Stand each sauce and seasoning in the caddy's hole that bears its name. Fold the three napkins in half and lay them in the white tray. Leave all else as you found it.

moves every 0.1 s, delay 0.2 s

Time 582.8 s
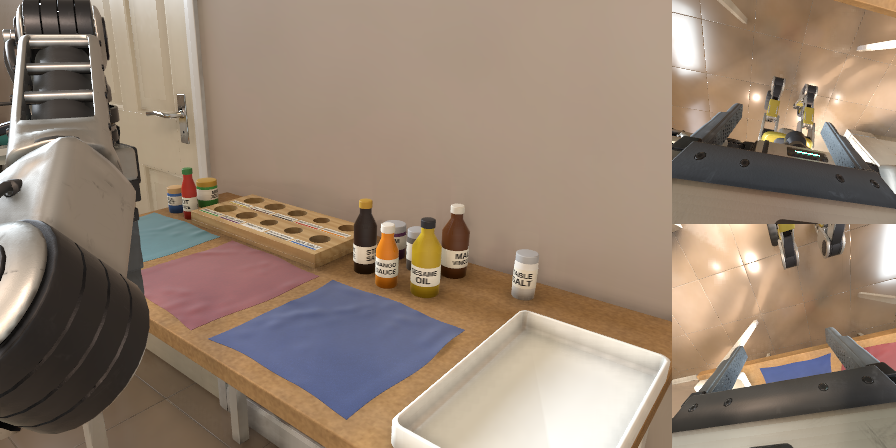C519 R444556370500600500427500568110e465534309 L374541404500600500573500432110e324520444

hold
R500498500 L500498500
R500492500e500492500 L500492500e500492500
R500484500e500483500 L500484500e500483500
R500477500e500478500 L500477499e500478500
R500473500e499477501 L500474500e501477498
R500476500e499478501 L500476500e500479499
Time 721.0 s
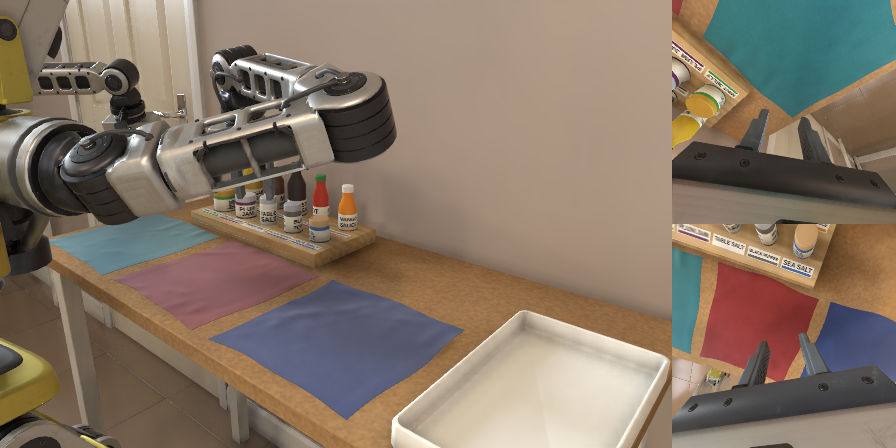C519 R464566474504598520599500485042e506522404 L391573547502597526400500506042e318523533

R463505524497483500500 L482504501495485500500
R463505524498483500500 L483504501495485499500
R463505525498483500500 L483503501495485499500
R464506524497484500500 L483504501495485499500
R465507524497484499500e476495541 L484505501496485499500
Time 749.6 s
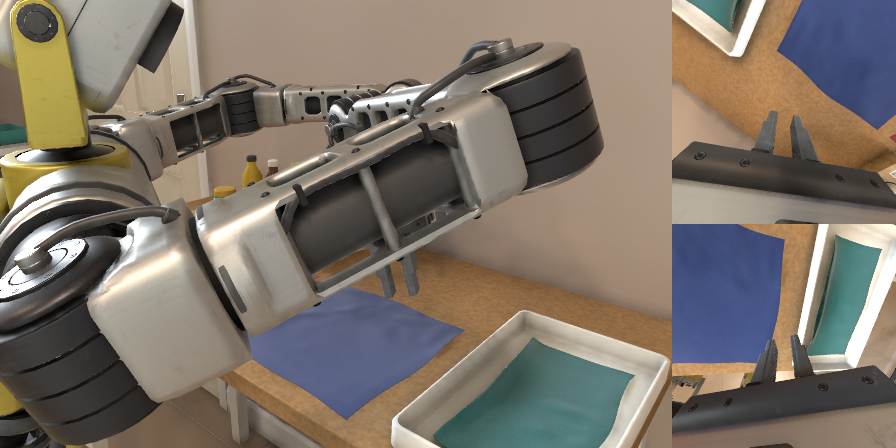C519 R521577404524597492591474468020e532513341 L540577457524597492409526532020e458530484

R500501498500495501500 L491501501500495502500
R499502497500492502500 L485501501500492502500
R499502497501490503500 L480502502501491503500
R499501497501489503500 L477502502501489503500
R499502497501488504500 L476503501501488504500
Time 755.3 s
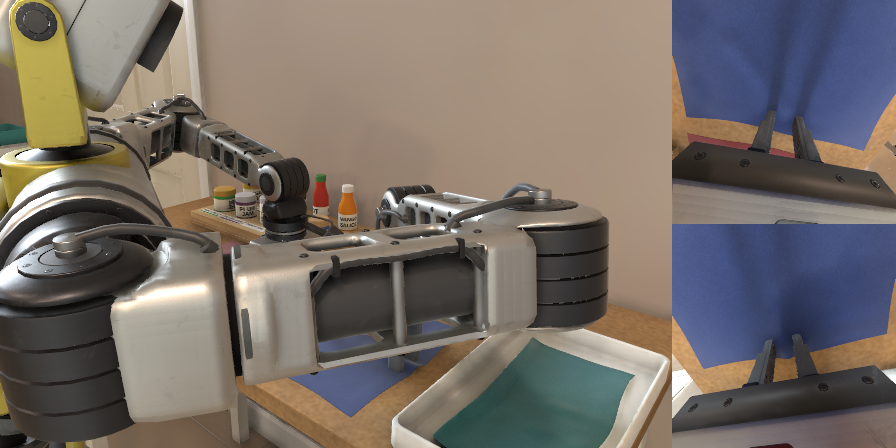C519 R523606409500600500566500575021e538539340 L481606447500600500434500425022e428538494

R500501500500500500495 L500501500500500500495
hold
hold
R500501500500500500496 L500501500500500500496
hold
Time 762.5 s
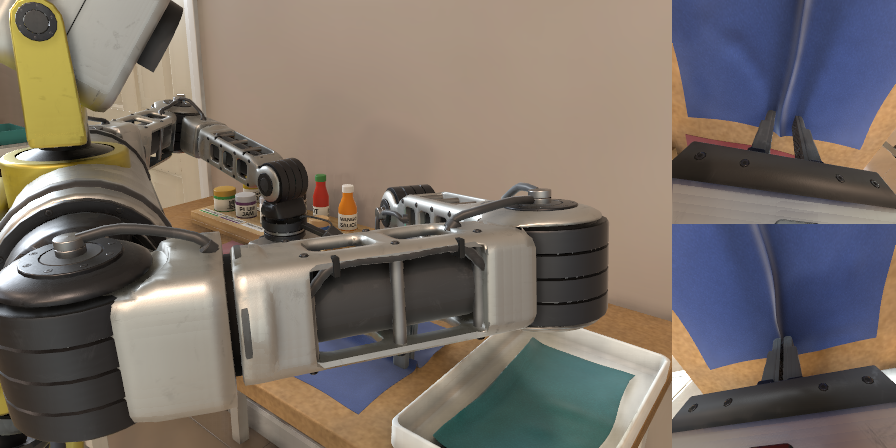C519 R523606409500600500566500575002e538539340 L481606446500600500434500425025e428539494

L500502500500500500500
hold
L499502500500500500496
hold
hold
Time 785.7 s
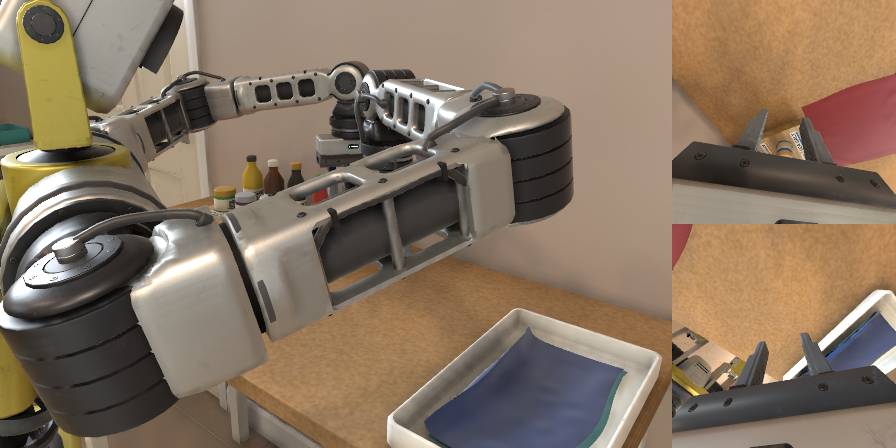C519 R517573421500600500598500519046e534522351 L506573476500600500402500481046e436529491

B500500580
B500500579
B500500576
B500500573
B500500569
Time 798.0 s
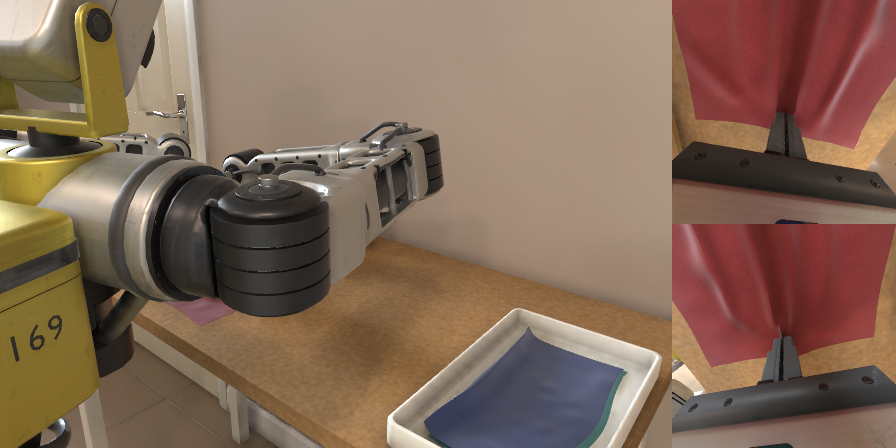C519 R465605460500600500568500573002e523539418 L424605498500600500432500427002e359542467

R500477500 L500478500
R500477500 L500477500e501489500
R500478500 L500477500e499488499
R500478500 L500478500
R500477500 L500478501
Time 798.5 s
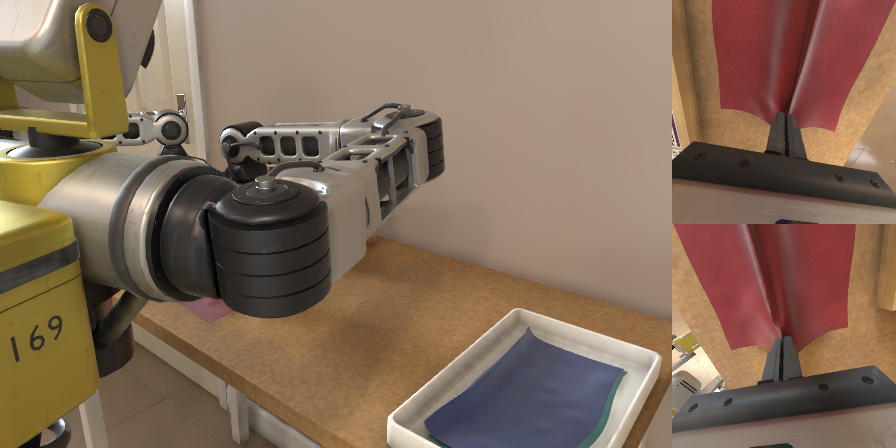C519 R465594460500600500568500573002e523533417 L424593498500600500432500427002e359537467

R500477500 L500477500
R501478500 L500477500
R500478499 L500478500
R500478500 L500478500
R500478500 L500478500
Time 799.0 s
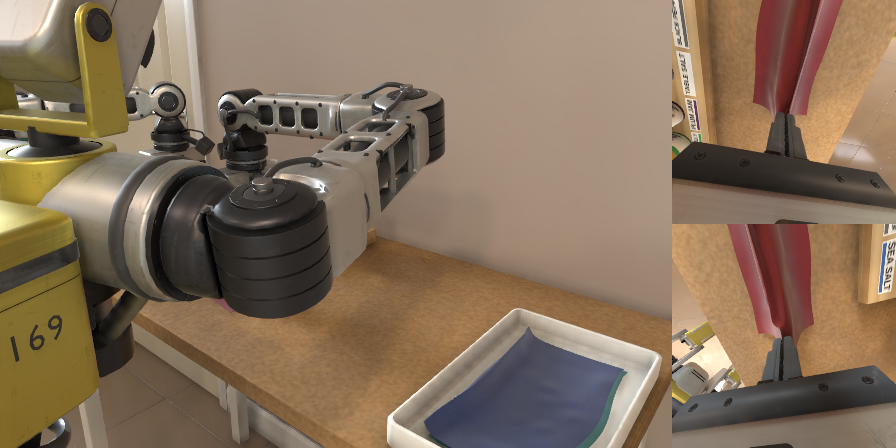C519 R465581459500600500568500573002e523527416 L424581498500600500432500427002e359533467

R500478498500501500500 L501478499
R500478495 L502478498500501500500
R501479493500502500500 L502479496500502500500e503488499
R501481491500503500500 L503480495500503500500
R500484492 L503484495
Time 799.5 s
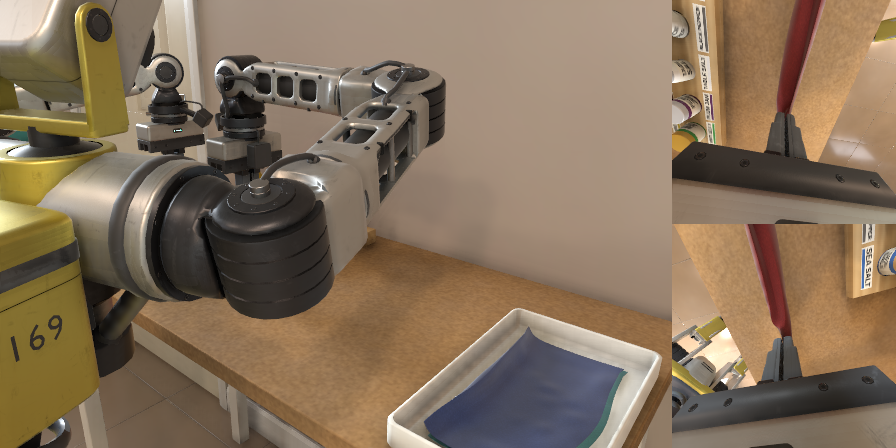C519 R465569458500600501569500572002e522521415 L425569497500600500431500428002e360528467

R500488493499502500500 L503489496500502500500
L502495498
L501498500
R500500500
hold
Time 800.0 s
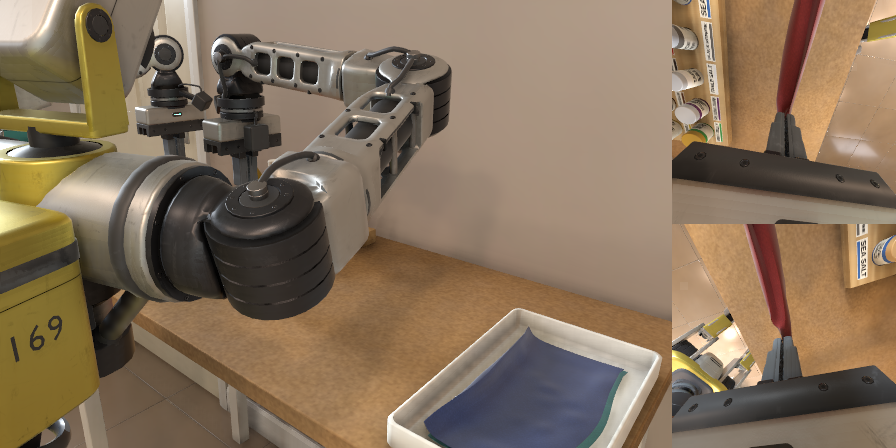C519 R465562455500600500571500570002e523517413 L426562495500600500428500430002e362525466

hold
hold
hold
hold
hold
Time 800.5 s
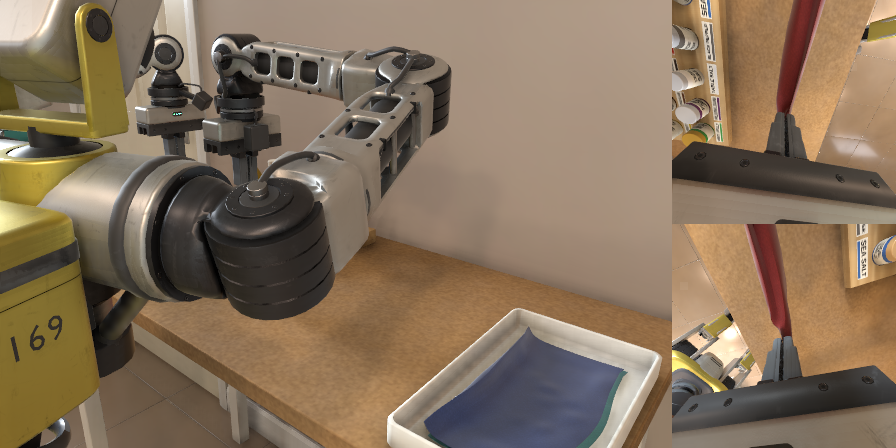C519 R465562455500600500571500570002e523517413 L426562495500600500428500430002e362524466

hold
hold
hold
hold
B500500498
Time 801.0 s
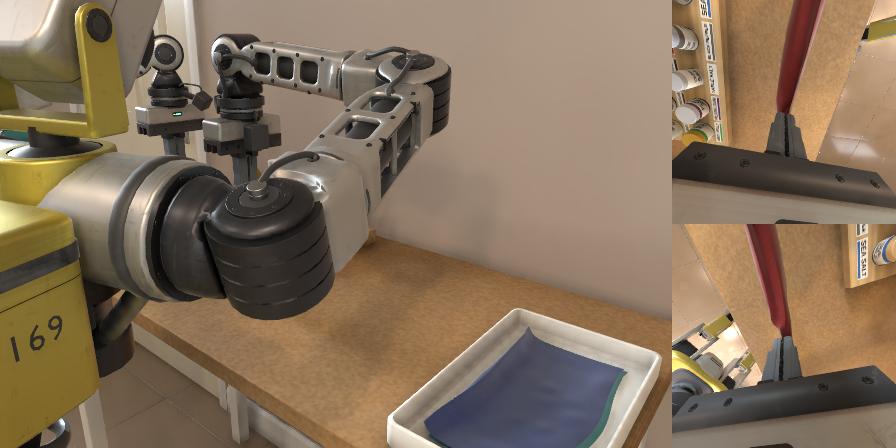C519 R465562455500600500571500570002e523517413 L426562495500600500428500430002e362524466

B500500492
B500500483
L500500500 B500500473
R501500500 L501500500 B500500464
B500500456
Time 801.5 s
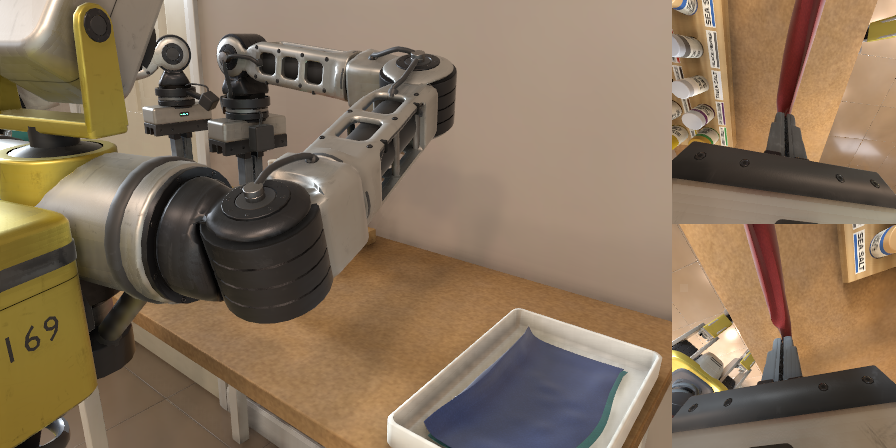C519 R468562454500600500574500567002e524517411 L431562495501600500426500433002e364525468

R501500499 B500500449
R501500499 B500500443
B500500437
L501500500 B500500431
B500500427
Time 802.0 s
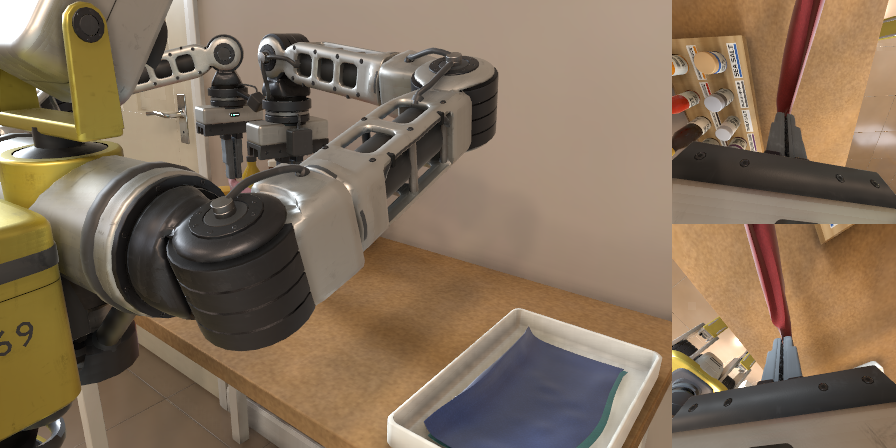C519 R485562445500600500585500552002e532517394 L456562493500600500415500448002e384525479

B500500423
B500500421
B500500420
B500500420
B500500421
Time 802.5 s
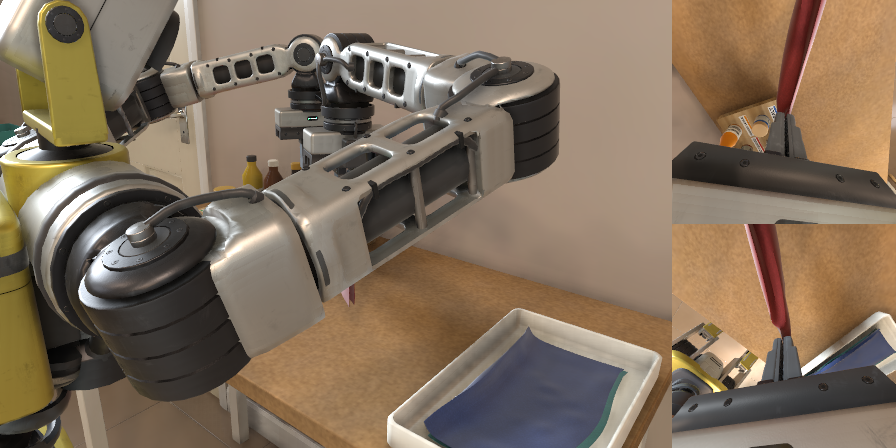C519 R506562427500600500597500525002e536517365 L492562481500600499403500475002e419524488

B500500423
B500500425
L500500500501500500500 B500500429
B500500434
B500500440
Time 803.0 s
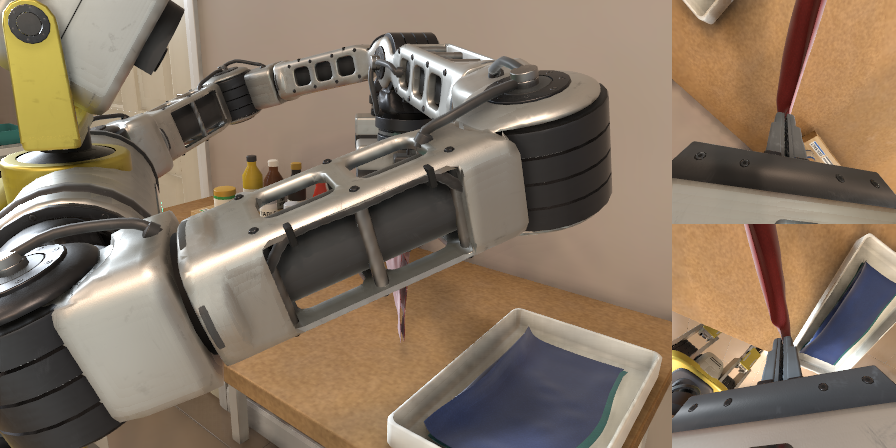C519 R522562402500600500600500496002e532517334 L524562458500600500400500504002e456524486

L499500501 B500500447
B500500454
B500500462
L500500501 B500500470
B500500479
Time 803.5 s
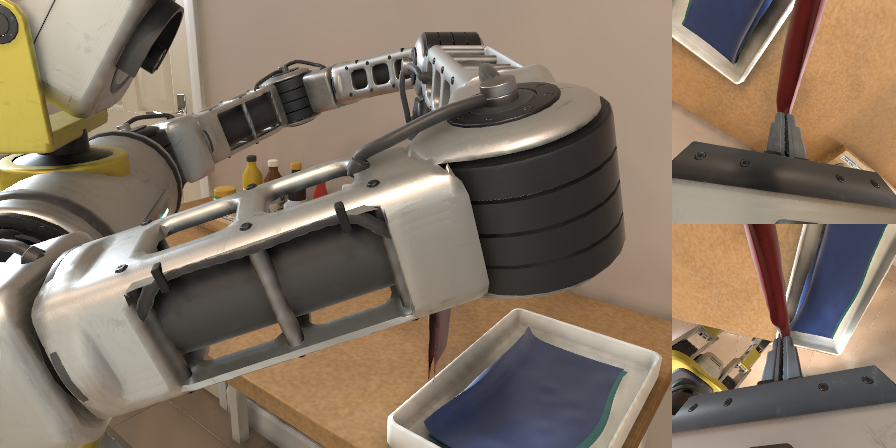C519 R528562383500600500597500475002e523517313 L542562437500600500403500525002e482524478

B500500488
R500500501 L499500501
hold
L500500501
hold
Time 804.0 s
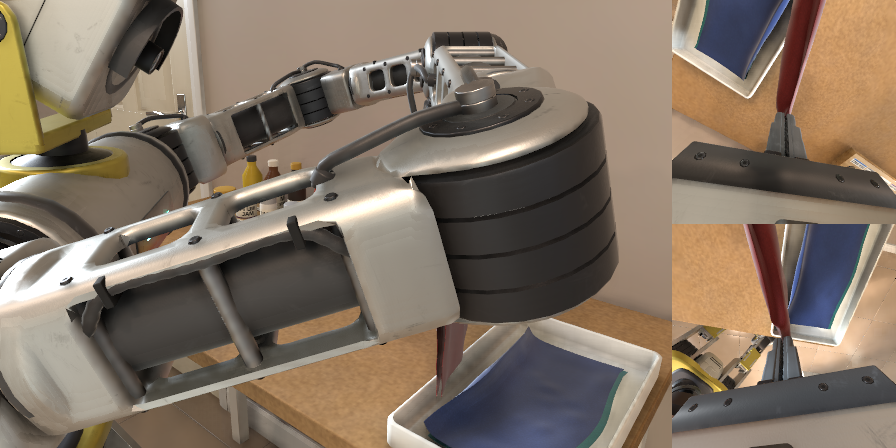C519 R529562378500600500595500470002e519517307 L545562431500600500405500530002e490524474

hold
hold
hold
hold
hold
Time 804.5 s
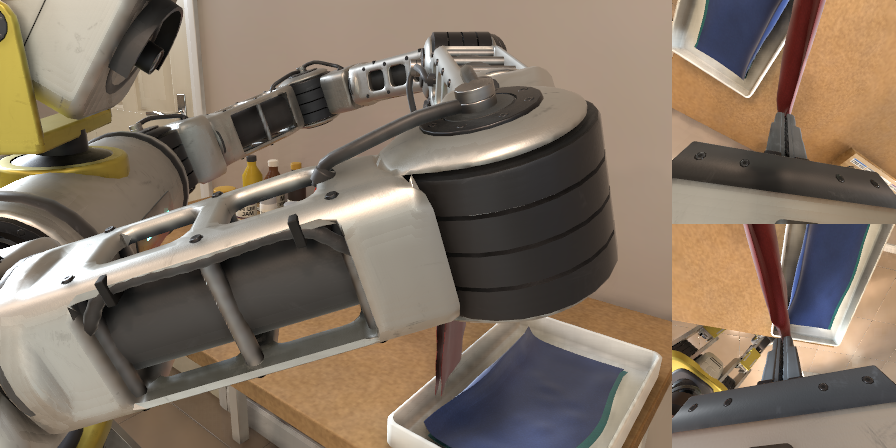C519 R529562378500600500595500470002e519517307 L545562432500600500405500530002e490524475

hold
hold
hold
hold
hold
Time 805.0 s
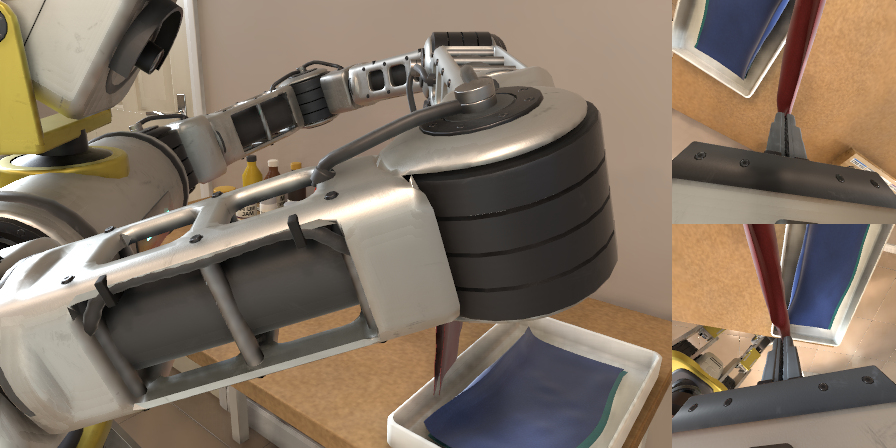C519 R529562378500600500595500470002e519517307 L545562432500600500405500530002e490525475

hold
R500500500
hold
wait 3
R502500497499501498500 L505500497499501498500
R505500494498503496500 L511500492499503496500
